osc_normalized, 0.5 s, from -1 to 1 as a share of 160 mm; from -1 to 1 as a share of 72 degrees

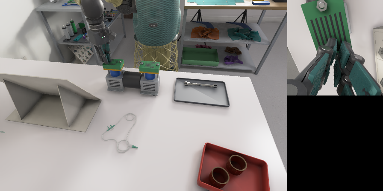R 742 -188 175, 1 0 -100, 82 -57 1, 8. Base. Camera 1403 111 603, -69 -13 -71, -13 99 -5

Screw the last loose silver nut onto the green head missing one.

[0.000, 0.001, -0.002, 0.003, 0.001, -0.003, 0.60, 0.000, 0.000, 0.000]
